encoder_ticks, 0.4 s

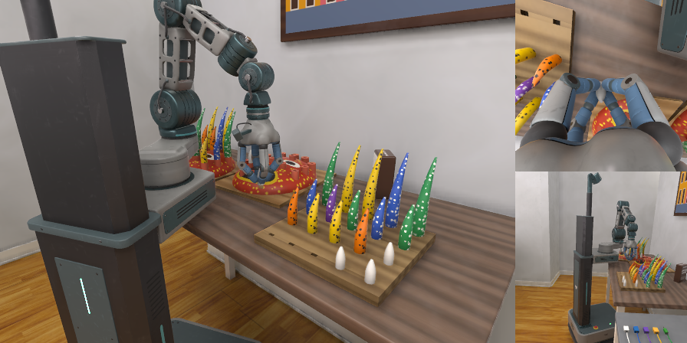R joints -17 115 2 132 0 45 -132, 180 -226 921, 0 -1 -100, 83 56 0, 12, tips 0 -15 156, 15 0 157, 0 15 156, -16 0 156. Torso joints 587. Base. Camera -567 -506 1203, 88 34 -32, 35 -94 -3
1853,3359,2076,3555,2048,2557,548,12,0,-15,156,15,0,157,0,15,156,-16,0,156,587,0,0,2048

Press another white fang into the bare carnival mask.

1749,3222,2003,3593,2046,2598,777,0,0,3,145,-17,0,135,0,-14,136,14,0,136,587,0,0,2048
